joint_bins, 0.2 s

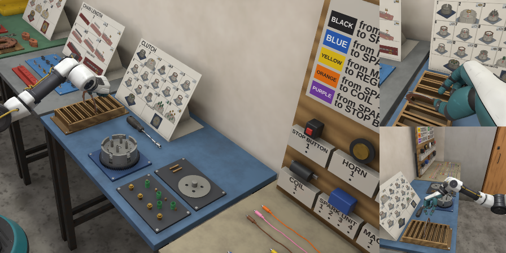R joints 28 25 87 52 -73 19, 590 -277 1004, 5 60 -80, 100 -9 0, 3, tips 15 34 124, 16 60 125, 6 44 74, -10 40 66, -22 39 59. Torso joints 432. Base. Camera -190 -1542 1852, 61 56 -57, 71 -70 7

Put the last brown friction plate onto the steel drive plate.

127 128 126 129 130 126 7 128 128 128 128 128 128 128 128 128 128 128 128 128 128 128 128 128 128 128
